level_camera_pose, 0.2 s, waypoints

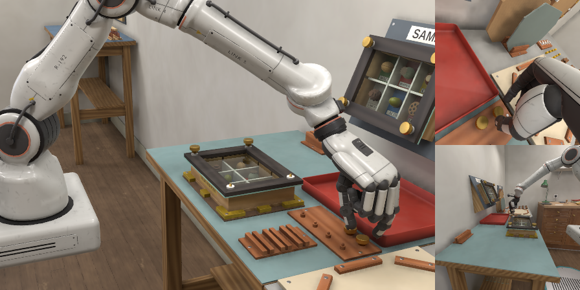R 298 503 961, 0 100 -1, 79 0 -61, 17, tips 21 40 177, 22 94 178, 8 62 105, -14 57 94, -30 55 84. Base. Camera 555, 0 33 94, 100 -1 0
R574626490500600499579500439017t500500500i500500500m500500500r500500500l500500500 B500500500

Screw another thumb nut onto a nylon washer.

R574628491500600499579500439017m501501500l500500499
